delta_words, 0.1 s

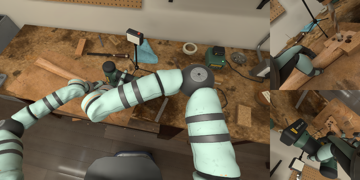R -59 468 312, 41 -8 91, -16 97 15, 49, tips 15 24 106, 25 72 107, 3 100 103. L -215 732 366, 15 98 -8, -44 0 -90, 38, tips 13 -14 104, 17 -65 105, 4 -65 105. Base. Camera 750, -3 89 45, 100 4 0

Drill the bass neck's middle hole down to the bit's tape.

R down 3 tipaway 0 close 18t507541479i494468494m501490502 L right 1 near 1 tipaway 0 close 15t504467488i499523494m500515496 B500500500
